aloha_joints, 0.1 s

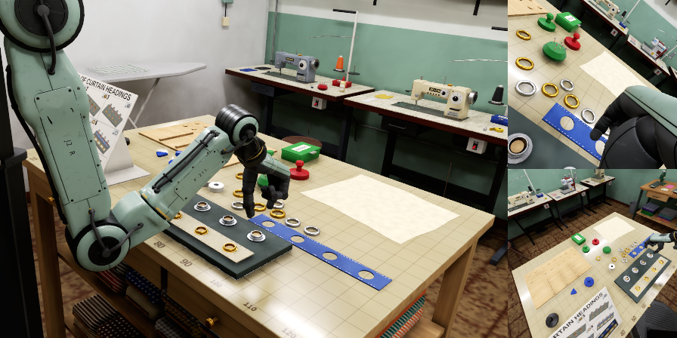R joints -44 4 126 9 -95 -11, 375 362 97, -1 0 -100, 51 86 -1, 30, tips 19 22 149, 19 91 150, 8 52 90, -13 49 80. Torso joints 704. Base. Camera 540 -622 595, -18 91 -37, 97 22 7
[-0.773, 0.070, 2.203, 0.164, -1.649, -0.192, 0.26, 0.019, 0.022, 0.149, 0.019, 0.091, 0.150, 0.008, 0.052, 0.090, -0.013, 0.049, 0.080, 0.704, 0.000, 0.000, 0.000]

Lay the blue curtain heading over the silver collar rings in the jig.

[-0.696, 0.159, 2.079, 0.203, -1.618, -0.259, 0.26, 0.019, 0.023, 0.149, 0.020, 0.091, 0.150, 0.008, 0.052, 0.089, -0.013, 0.049, 0.079, 0.704, 0.000, 0.000, 0.000]
